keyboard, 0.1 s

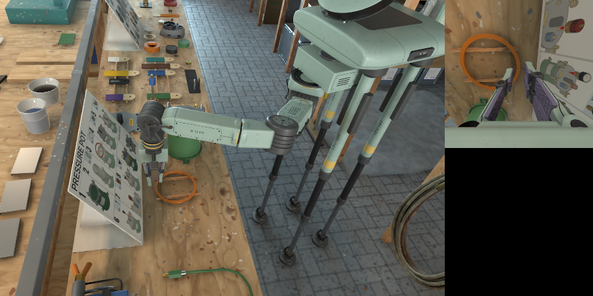R -138 814 723, 0 100 0, -99 0 -17, 20. Base. Camera 879, 7 67 73, 100 -10 0

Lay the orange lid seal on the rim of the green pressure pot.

> f1
